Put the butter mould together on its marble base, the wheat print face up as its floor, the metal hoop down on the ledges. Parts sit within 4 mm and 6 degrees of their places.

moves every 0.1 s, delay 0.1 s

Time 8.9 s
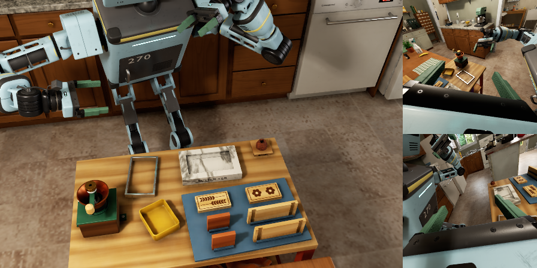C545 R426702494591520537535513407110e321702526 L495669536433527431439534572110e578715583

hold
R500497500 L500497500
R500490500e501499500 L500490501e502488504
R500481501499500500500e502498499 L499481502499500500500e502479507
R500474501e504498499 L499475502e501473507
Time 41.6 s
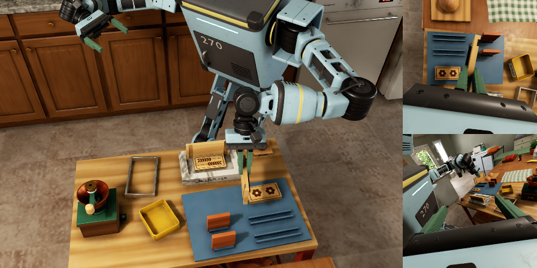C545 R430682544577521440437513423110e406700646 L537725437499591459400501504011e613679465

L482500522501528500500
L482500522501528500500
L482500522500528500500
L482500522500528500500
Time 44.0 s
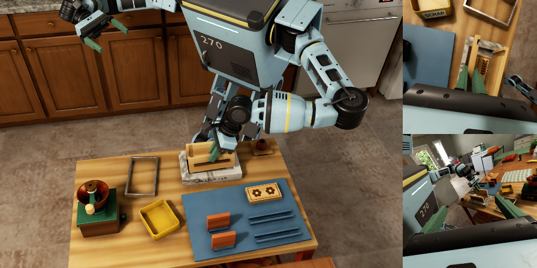C545 R430682544577521440437513423110e407700646 L513745467461592493484500599011e611689465

L501503500
L500502500
hold
L499502502
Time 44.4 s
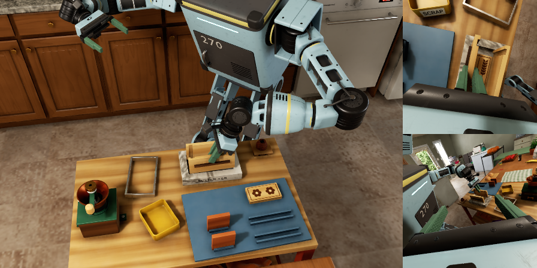C545 R430682544577521440437513423110e407700646 L513746467460592493484500599011e611689466

L499502503
L499503502
L498503500
L499504499500500501500
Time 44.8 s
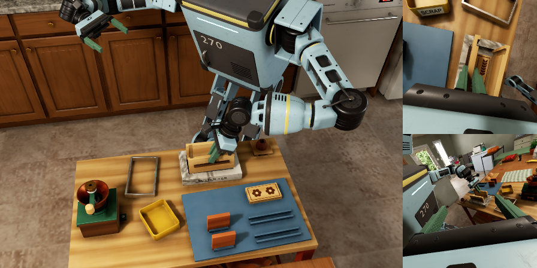C545 R430682544577521440437513423110e407700646 L513747468460592493484500599011e610690466

L501504499500500503500
L502505499500500503500
L502505500500500503500
hold
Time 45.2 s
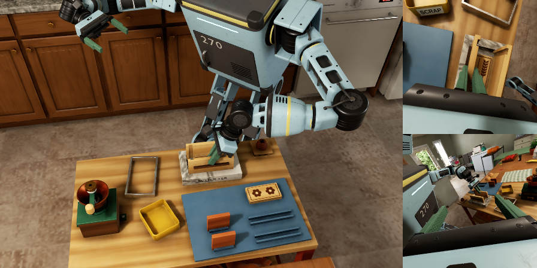C545 R430682544577521440437513423110e407700646 L513749467458590493484500599011e612691466

hold
hold
L500501500500500500513
hold
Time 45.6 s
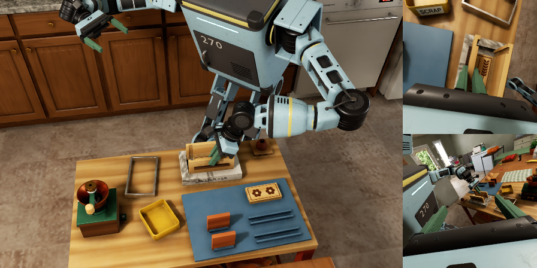C545 R430682544577521440437513423110e407700646 L513750467456590493484500599011e613691467

hold
hold
L500498501
L500491500
L500483498
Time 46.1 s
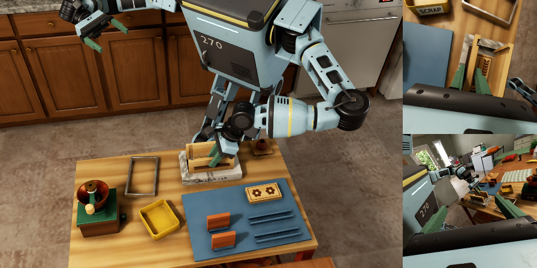C545 R430682544577521440437513423110e407700646 L513750468456590493484500599024e613691467

L502475489
L504472478
L506483464500499500500
L508496453500498500500
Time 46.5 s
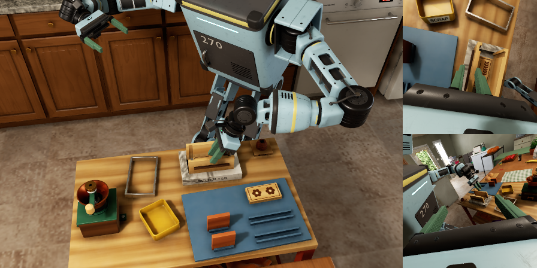C545 R430682544577521440437513423110e407700646 L514740463456590493484500599024e615687467

L509503448500498501500e502495500
L509505447500498501508e499496499
L509506447499498500500
L509506448499498500500
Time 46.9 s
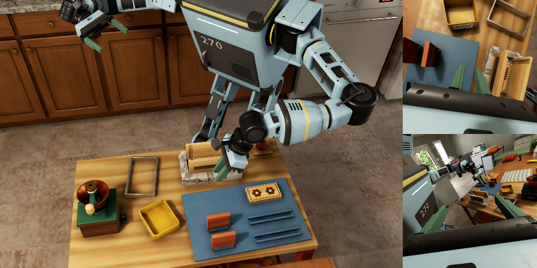C545 R430682544577521440437513423110e406700646 L518740442455589492482499598028e616685467

L509506451
L507504456500498501500
L506504467
L504503478
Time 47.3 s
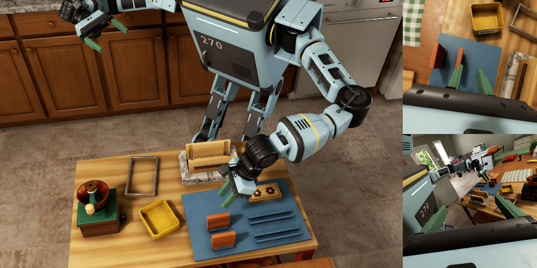C545 R430682544577521440437513423110e406700646 L522742421455589491479499598032e612687466

L502501489
hold
hold
hold
hold
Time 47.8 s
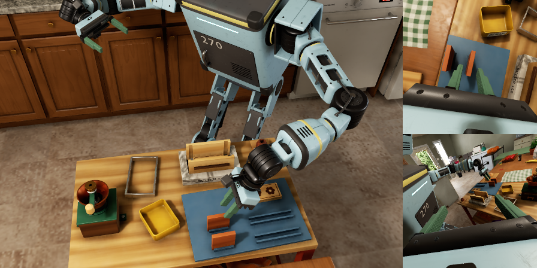C545 R430682544577521440437513423110e407700646 L523743415455589491479500598032e610688465

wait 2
L496505500
L492512501499500500500
L490517500
L490518499
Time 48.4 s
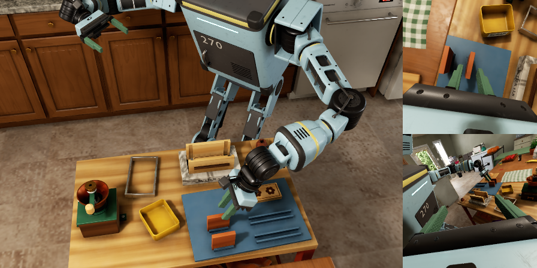C545 R430682544577521440437513423110e407700646 L521746415455589490479500598032e608689465

L491516499
L493513499
L496508499
hold
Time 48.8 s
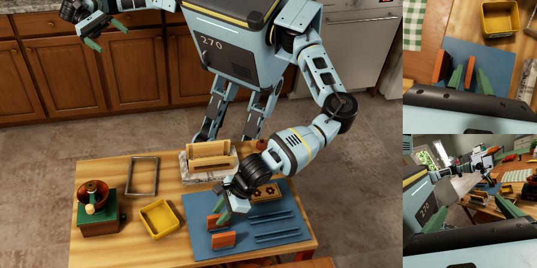C545 R430682544577521440437513423110e406700646 L518753414455589490478500598032e604692464

hold
L500499501500501500468
hold
hold
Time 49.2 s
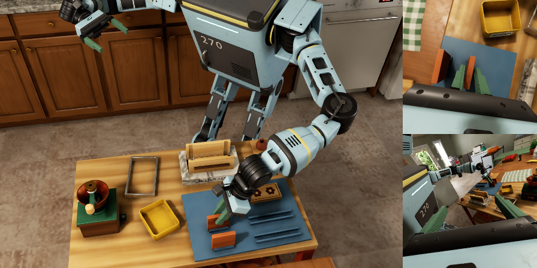C545 R430682544577521440437513423110e406700646 L518753414455589490479500598012e604692464

hold
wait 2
L500491500
L500481500
L500470502500505500500
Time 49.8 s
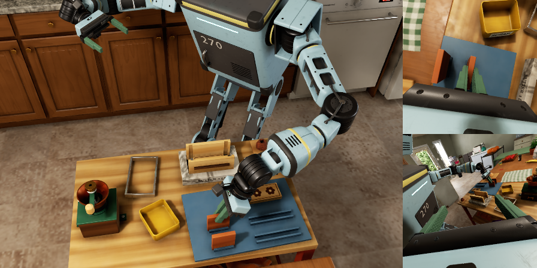C545 R430682544577521440437513423110e406700646 L518752414455589490479500598011e604692464

L500464505500510500500
L501465509500515500500
L501471513501518499500
L502477516501519499500
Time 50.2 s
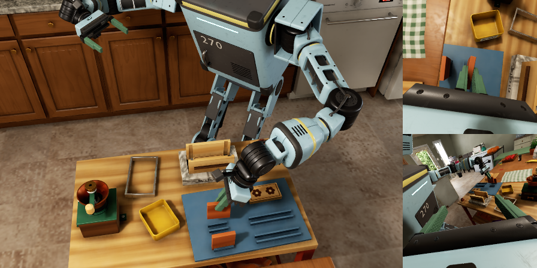C545 R430682544577521440437513423110e407700646 L518738417454589496493501600011e605687464

L502478519500519500500
L503482522500519500500
L503485525501519500500e503492500
L504489527501519500500
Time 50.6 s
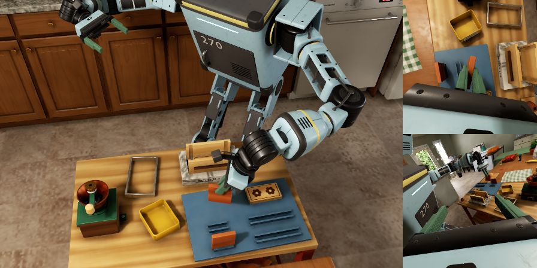C545 R430682544577521440437513423110e406700646 L519728425455589509521501598011e606684463

L505492528500519500500
L505495529500519500500
L505497529501520500500
L505499529501520500500
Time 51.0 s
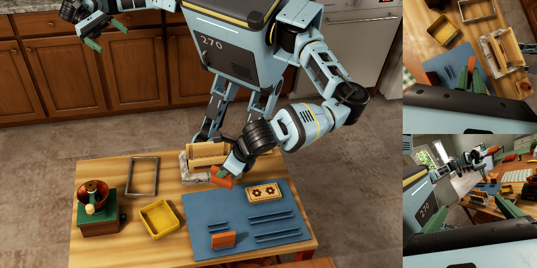C545 R430682544577521440437513423110e407700646 L520725437459589521548501588011e608682464

L505499529501519500500
L505500529500519499500
L506500529500519499500
L505500529501519500500
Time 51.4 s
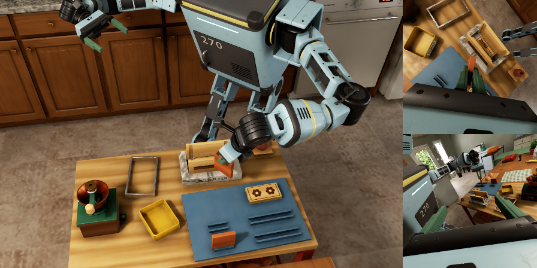C545 R430682544577521440437513423110e407700646 L522724449467589532571500570011e609683464

L506500528501519500500
L506500528500519500500
L506500529500519500500
L505500529500519500500e497499499
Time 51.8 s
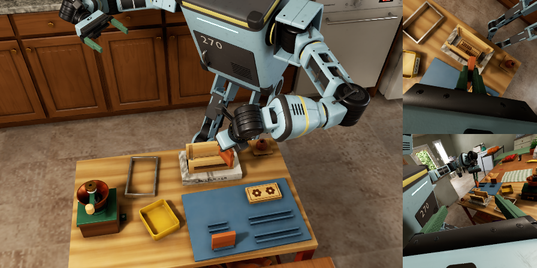C545 R430682544577521440437513423110e407700646 L525724462478589540588500547011e609684464

L506500529500519500500e494497498
L506503532501517499500
L506508532501513499500
L504513521500507500500
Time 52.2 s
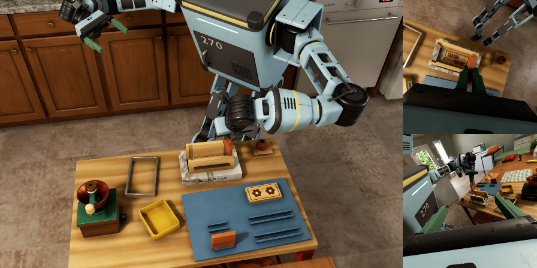C545 R430682544577521440437513423110e406700646 L527725475490589545598500522011e607683464

L502516508
L500511501
hold
L499500499500500500500
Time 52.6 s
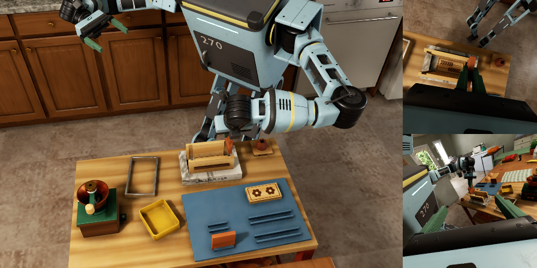C545 R430682544577521440437513423110e406700646 L528730480493589546599500516011e608686464

hold
hold
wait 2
L500500500500501500500
L500502499
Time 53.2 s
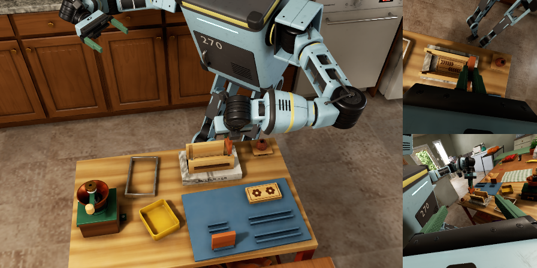C545 R430682544577521440437513423110e406700646 L528730480493589546599500516011e607686464

L500505499
L501507500
L501509500
L500512500
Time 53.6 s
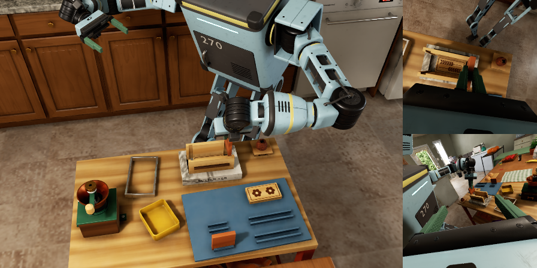C545 R430682544577521440437513423110e406700646 L528732480493589546599500515011e607687464

L500518500
L500522500
L500525501
L500525500
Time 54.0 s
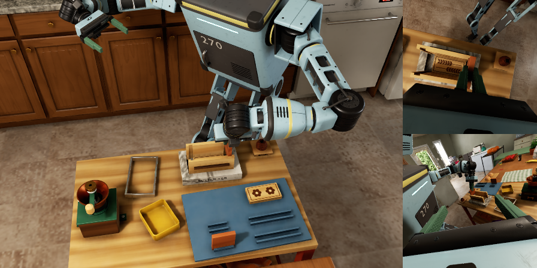C545 R430682544577521440437513423110e406700646 L528739480493589546599500515011e607690465

L500520500
L500514500
L500509500
L500506500
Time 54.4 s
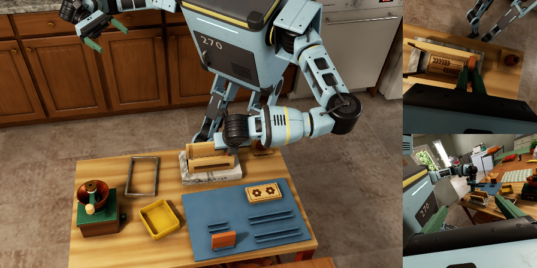C545 R430682544577521440437513423110e406700646 L528748480493589546599500515011e607693465

hold
hold
L500501500500501500513
hold
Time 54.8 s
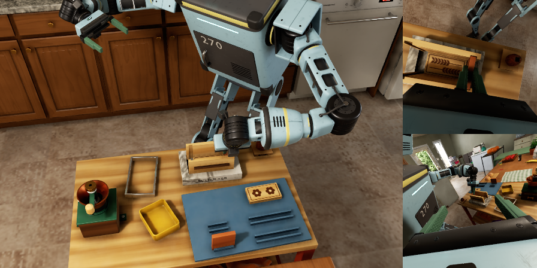C545 R430682544577521440437513423110e406700646 L528749480493589546599500515011e607694465

hold
hold
L500499500
L500491500e500493499
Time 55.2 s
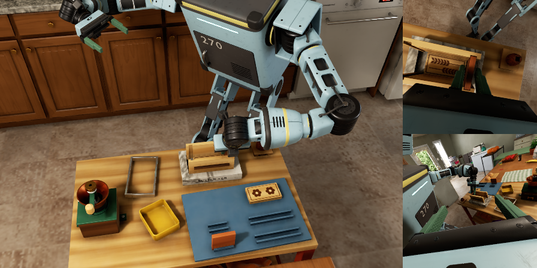C545 R430682544577521440437513423110e406700646 L528750480493589546599500514024e607694465

L500481498500499500500e501489498
L500474489500496500500e503487498
L500473479500492500500
L498481472500487500500
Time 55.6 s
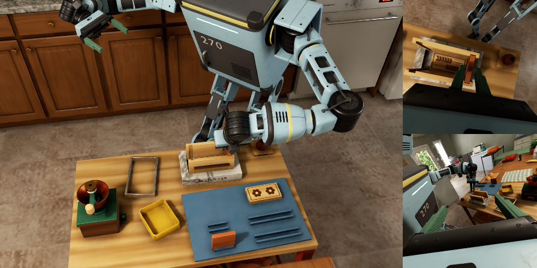C545 R429682544577521440437513423110e406700646 L528741477492589545598500518024e607690465

L498493470501483500500
L498500471501481500500
L499502472500481500508
L498503472500480500500
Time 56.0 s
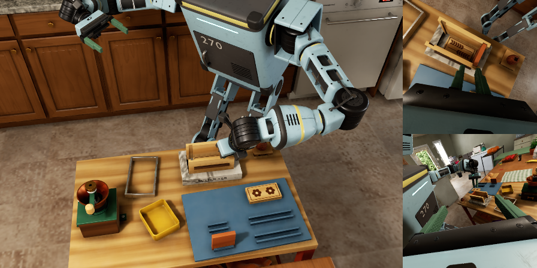C545 R430682544577521440437513423110e406700646 L527738464481588543591500542024e610688465

L498503472500481500500
L498503471500481501500
L498502471500481501500
L499502472500481500500
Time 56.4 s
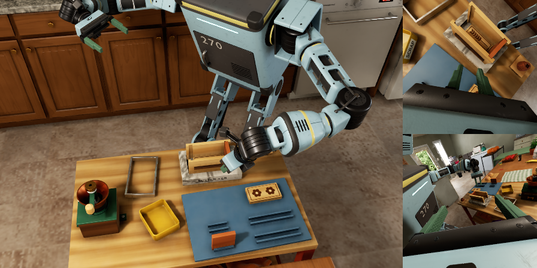C545 R430682544577521440437513423110e406700646 L527739452469588536575500566032e612689466

L499502472500481500500
L499502471499481500500
L499502471499481501500
L499502471500481501500
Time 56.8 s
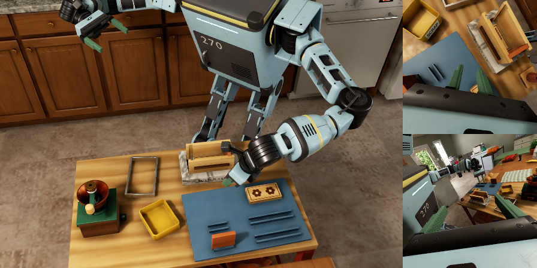C545 R430682544577521440437513423110e406700646 L527740440460588526554500584032e613689466

L499502471500481500500e498497499
L498502471500481500500e497496499
L499502471499481501500
L500502471499481501500
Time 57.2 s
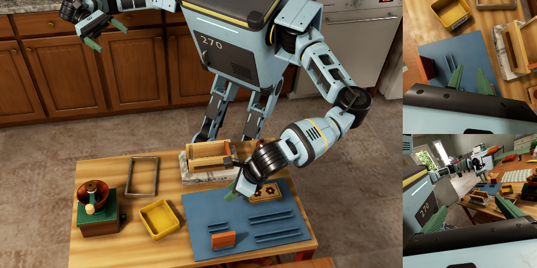C545 R430682544577521440437513423110e407700646 L526741427454588514527499596032e612688466

L500502471500481500500
L499501471500481500500
L500502470499481500500
L500502468499482501500
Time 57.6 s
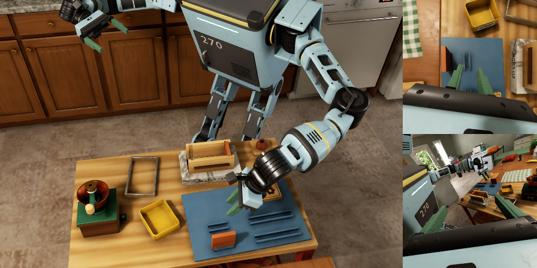C545 R430682544577521440437513423110e407700646 L527742414451587500499499600032e610688465

L501502466499484501500
L501502471500490500500
L500502479500495500500
L500501488
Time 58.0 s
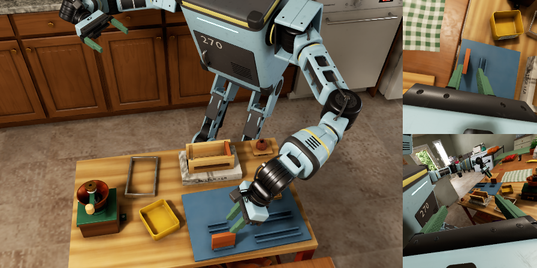C545 R430682544577521440437513423110e407700646 L527743402452587491480499598032e605689464

hold
hold
hold
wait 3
L495506500
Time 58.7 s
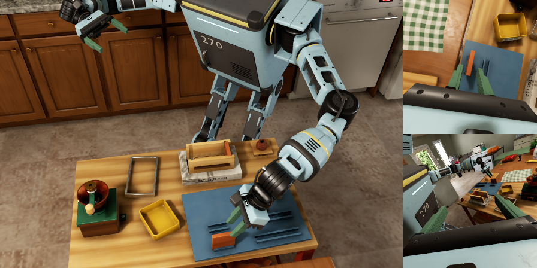C545 R430682544577521440437513423110e407700646 L527743400452587490479500598032e603689463

L491512500500500499500
L489518499
L490518498
L490517498
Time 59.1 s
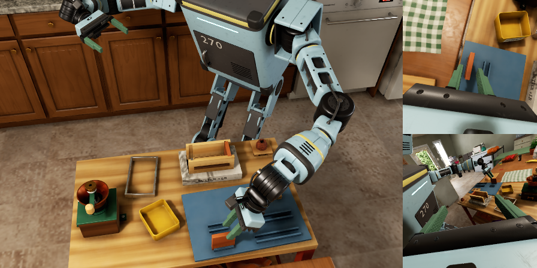C545 R430682544577521440437513423110e407700646 L524747399453587490479500598032e599691463

L492513499
L496508500
hold
hold
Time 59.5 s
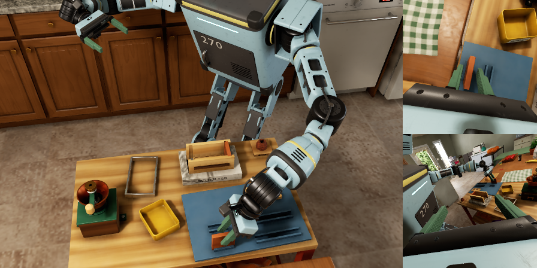C545 R430682544577521440437513423110e407700646 L521753399453587490479500598032e595694463

L500499500500500500468
hold
hold
hold
